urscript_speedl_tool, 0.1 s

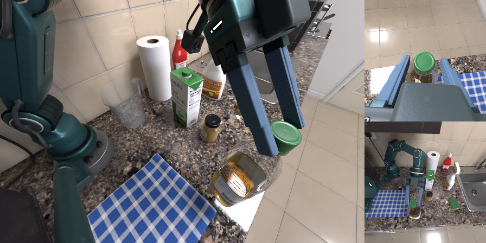R 117 126 90, 41 71 -57, -81 0 -59, 51. Camera 1311, 0 77 64, 100 0 0

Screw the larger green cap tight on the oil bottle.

speedl(in_tool([0.000, 0.006, 0.003, 0.82, 0.00, -0.83]), a=5)
rq_move(91)
